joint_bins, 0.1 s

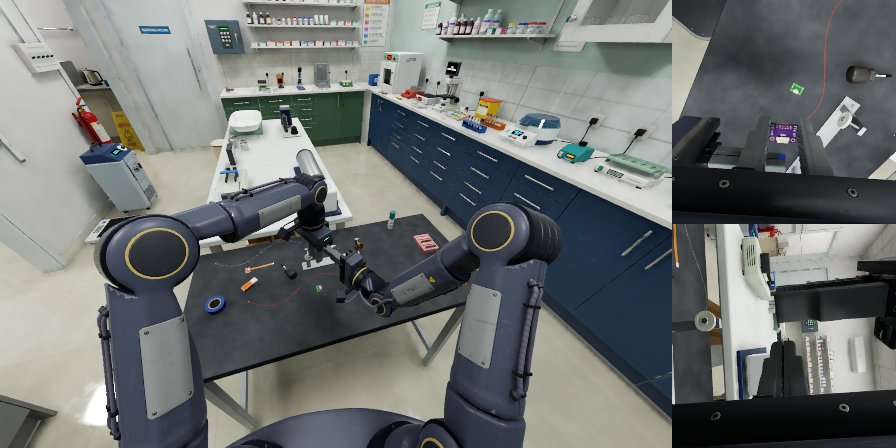R joints 1 40 6 125 147 64 -102, 536 -31 1036, 80 60 0, -1 0 100, 0. L joints -20 43 15 72 -28 79 -13, 513 10 1045, 1 -1 -100, 80 60 0, 25. Torso joints 516. Base. Camera 58 -8 1540, 77 -7 -64, -9 -100 0

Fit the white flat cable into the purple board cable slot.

127 128 128 129 130 129 127 0 128 128 128 128 128 128 128 0 128 128 128 128
